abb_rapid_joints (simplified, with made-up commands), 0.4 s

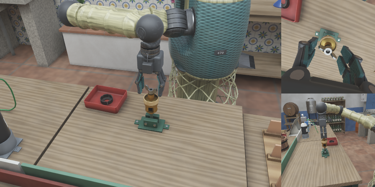R joints 136 69 62 117 111 97 -116, 588 -382 192, -1 0 -100, 32 95 0, 63. Torso joints 465. Camera 1334 -431 754, -79 1 -62, 5 100 -4
MoveAbsJ [136.0,69.1,61.7,117.4,110.7,97.0,-115.8], v10, fine, tool0;
g_MoveTo 62.9;
Set_torso [464.6];

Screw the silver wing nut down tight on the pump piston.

MoveAbsJ [134.1,69.5,64.0,117.4,110.2,97.7,-159.8], v30, fine, tool0;
g_MoveTo 23.0;
